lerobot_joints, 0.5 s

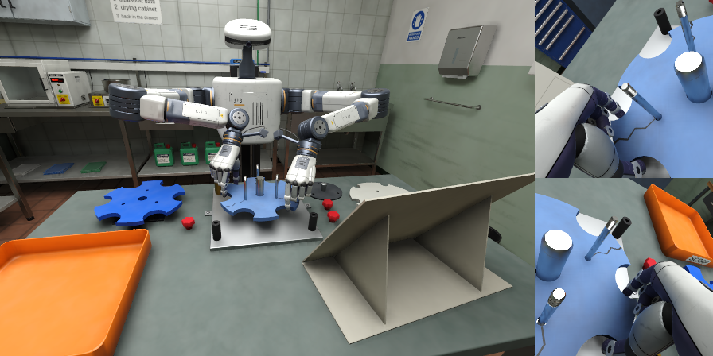R joints 98 30 -103 127 60 -100 127, 457 -97 49, 1 3 -100, 87 -50 0, 41, tips 15 8 125, 15 85 125, 6 43 74, -10 40 66, -21 39 60. L joints 98 41 -104 109 67 -51 48, 561 83 48, -2 -3 -100, -87 50 0, 39, tips 15 -10 124, 15 -85 126, 6 -43 74, -10 -41 66, -21 -39 59. Torso joints 619. Base. Camera 1155 -106 420, -88 17 -44, 17 98 3
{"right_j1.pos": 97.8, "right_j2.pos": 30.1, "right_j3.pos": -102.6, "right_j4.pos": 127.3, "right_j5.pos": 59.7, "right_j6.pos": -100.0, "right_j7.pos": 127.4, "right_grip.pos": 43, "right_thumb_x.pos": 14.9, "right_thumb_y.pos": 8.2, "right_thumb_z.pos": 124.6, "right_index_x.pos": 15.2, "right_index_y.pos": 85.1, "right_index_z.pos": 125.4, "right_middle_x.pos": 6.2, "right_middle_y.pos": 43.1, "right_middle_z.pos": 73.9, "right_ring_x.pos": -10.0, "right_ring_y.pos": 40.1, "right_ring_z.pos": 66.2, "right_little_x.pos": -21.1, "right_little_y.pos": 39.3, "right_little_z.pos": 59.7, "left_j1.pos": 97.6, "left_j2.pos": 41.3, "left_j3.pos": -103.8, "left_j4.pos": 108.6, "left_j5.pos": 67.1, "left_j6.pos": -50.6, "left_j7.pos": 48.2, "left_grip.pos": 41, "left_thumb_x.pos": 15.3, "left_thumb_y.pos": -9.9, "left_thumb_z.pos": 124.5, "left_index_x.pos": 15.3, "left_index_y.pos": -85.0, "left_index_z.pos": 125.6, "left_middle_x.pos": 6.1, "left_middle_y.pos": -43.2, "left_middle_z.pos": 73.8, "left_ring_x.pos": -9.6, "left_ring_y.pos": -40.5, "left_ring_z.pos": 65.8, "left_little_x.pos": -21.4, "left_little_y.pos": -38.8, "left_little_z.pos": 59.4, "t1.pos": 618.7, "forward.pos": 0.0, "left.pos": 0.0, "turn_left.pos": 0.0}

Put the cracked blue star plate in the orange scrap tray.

{"right_j1.pos": 98.3, "right_j2.pos": 30.2, "right_j3.pos": -102.0, "right_j4.pos": 127.3, "right_j5.pos": 60.5, "right_j6.pos": -100.3, "right_j7.pos": 127.1, "right_grip.pos": 24, "right_thumb_x.pos": 16.1, "right_thumb_y.pos": 26.2, "right_thumb_z.pos": 123.1, "right_index_x.pos": 16.5, "right_index_y.pos": 63.9, "right_index_z.pos": 123.5, "right_middle_x.pos": 6.2, "right_middle_y.pos": 43.2, "right_middle_z.pos": 68.6, "right_ring_x.pos": -10.0, "right_ring_y.pos": 40.1, "right_ring_z.pos": 61.0, "right_little_x.pos": -20.2, "right_little_y.pos": 39.3, "right_little_z.pos": 56.2, "left_j1.pos": 98.1, "left_j2.pos": 41.4, "left_j3.pos": -103.5, "left_j4.pos": 108.7, "left_j5.pos": 67.8, "left_j6.pos": -51.1, "left_j7.pos": 48.0, "left_grip.pos": 23, "left_thumb_x.pos": 16.3, "left_thumb_y.pos": -27.7, "left_thumb_z.pos": 122.5, "left_index_x.pos": 16.2, "left_index_y.pos": -66.2, "left_index_z.pos": 123.7, "left_middle_x.pos": 6.1, "left_middle_y.pos": -43.2, "left_middle_z.pos": 67.7, "left_ring_x.pos": -9.6, "left_ring_y.pos": -40.5, "left_ring_z.pos": 60.6, "left_little_x.pos": -20.5, "left_little_y.pos": -39.5, "left_little_z.pos": 54.5, "t1.pos": 618.8, "forward.pos": 0.0, "left.pos": -0.1, "turn_left.pos": 0.0}
